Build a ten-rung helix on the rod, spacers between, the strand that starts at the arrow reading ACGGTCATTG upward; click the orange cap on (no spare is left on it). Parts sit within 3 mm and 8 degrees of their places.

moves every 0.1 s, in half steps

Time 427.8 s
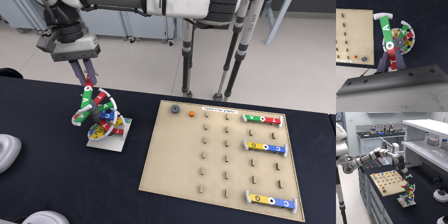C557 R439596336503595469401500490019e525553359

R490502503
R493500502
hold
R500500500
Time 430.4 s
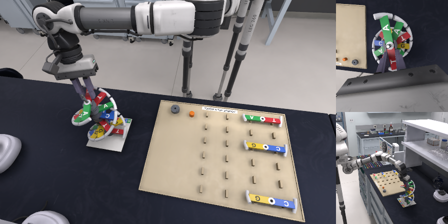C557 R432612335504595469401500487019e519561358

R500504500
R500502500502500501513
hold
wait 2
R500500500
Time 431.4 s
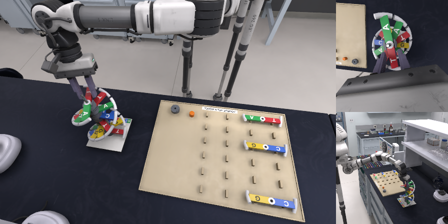C557 R431611336504595469401500487032e519561358

R498452523
R501434530
R517434528498496499500
R541450517496492499517
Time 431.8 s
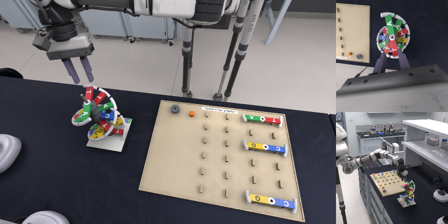C557 R434597342505595468401500485032e519554361

R570470502492490499500
R595488493490486498500
R608502491489484496500e589484484
R609516494489484496500
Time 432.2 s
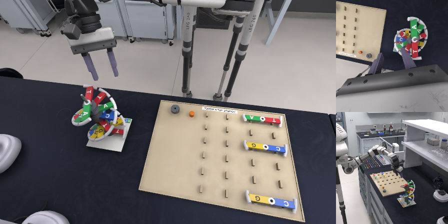C557 R454595341509592461403500476049e535549358

R601538499489482496500
R592556506489482496500
R581572513489482496500
R568582519489482494500
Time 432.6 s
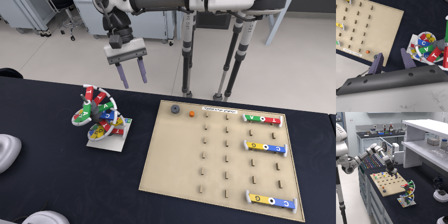C557 R471606343516588456406499465049e550548357

R563586521489484494500
R560588522491484495500
R560588522491484495500
R560588522489484494500
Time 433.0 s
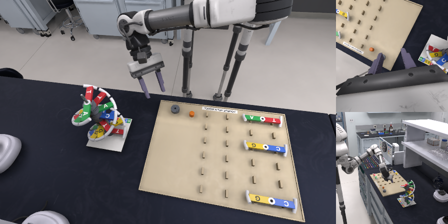C557 R486627348526583451412500452049e553552355

R560586522489484494500
R558584522491484495500
R552576520493486495500
R542564518493488495500
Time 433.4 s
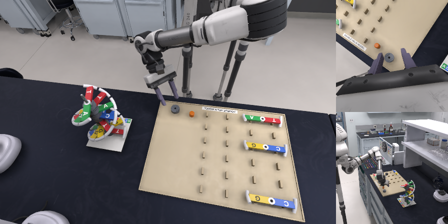C557 R498644353535578449418500443049e552559352

R531544514495492496500
R521530508497496497500
R513518505499496497500
R507510503
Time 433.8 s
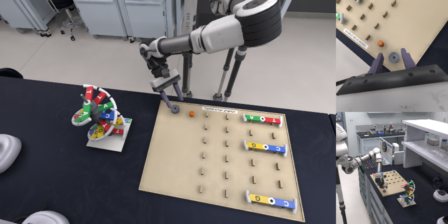C557 R502650355539576448420500440049e550563351

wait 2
R500500500
hold
R500502500
R500514500
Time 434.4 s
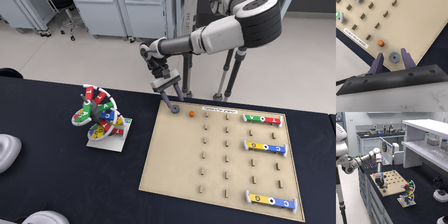C557 R502651355539577449420500440049e551563351

R498530499
R498542499
R498546499
R500534500
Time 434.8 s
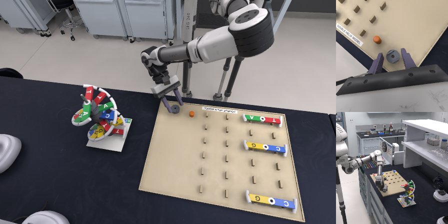C557 R502660354539576449420500440049e548569349

R500520500
R500510500
hold
hold
R500498500500500500481
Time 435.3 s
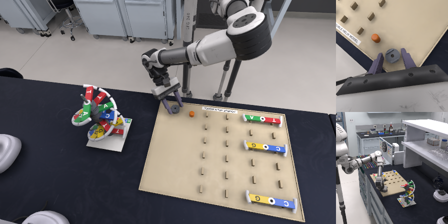C557 R502662354539576449420500440049e547571349

hold
R500500500
hold
hold
hold
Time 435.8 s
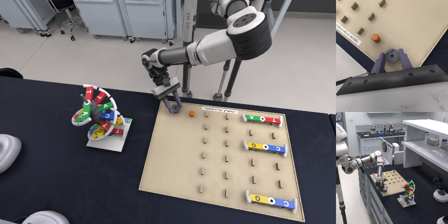C557 R502661354539576448420500440038e547570349

R500486500500500500490
R498468499500502500500
R489444494500510500500
R480428490500518500500
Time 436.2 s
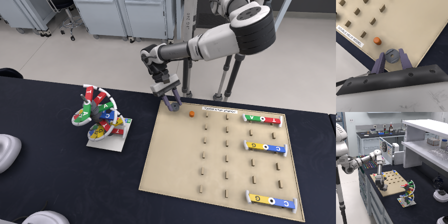C557 R501657354538577448419500441038e549566350

R470428484500528500500
R460436481500536500500e521462512
R456444479500538500500e526490503
R456448481498538499500e530496500
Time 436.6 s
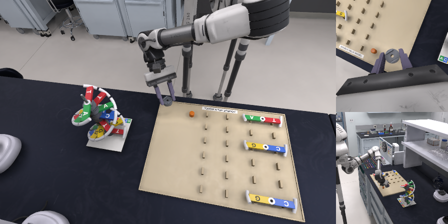C557 R494642351525577441408500461038e554558352

R458448482497540501500e531496503
R456448481499540502500e534506500
R456448481500538500500e534504500
R456450481500538500500e532510499
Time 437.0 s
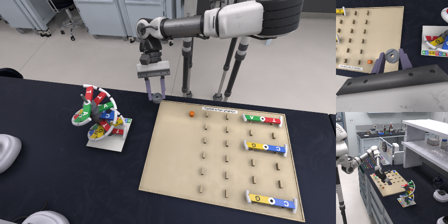C557 R485631347507577436401500489038e561558353

R455448483498540499500e531518497
R455448483497540501500e530510500
R457448484499540502500
R457446484500538500500
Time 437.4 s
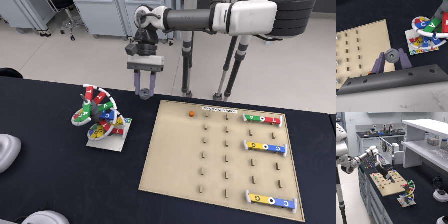C557 R475620343488576437402500518038e567560353

R456448486500538500500
R454450485500540500500
R456450486500540500500
R456450486499540502500
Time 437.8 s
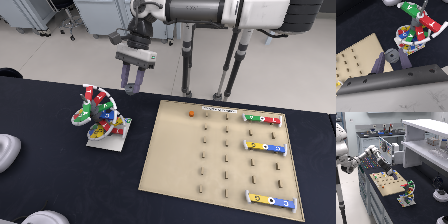C557 R464607339469577444413501549038e570559354

R454454487499540502500
R454458485500538500500
R452462484500538500500
R451468484499540502500
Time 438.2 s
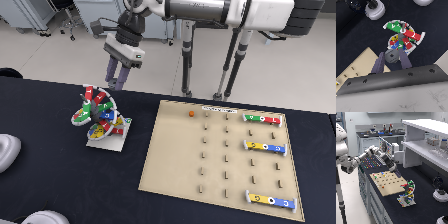C557 R454598336454577456431500572038e570561353

R447478482499540502500
R447488482500538500500
R452498484500532500500
R463502486499524502500
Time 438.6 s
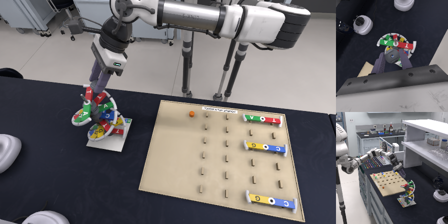C557 R443595332443577470453500588038e564567350

R476502491499516502500
R484502496500510500500
R493502497498506499500
R496500499
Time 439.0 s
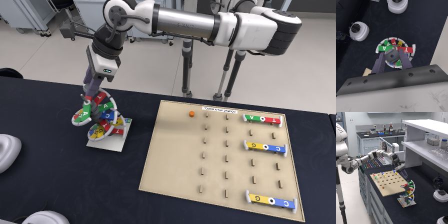C557 R439595330441577475461500592038e562569349

hold
hold
hold
R490500498
R480502497
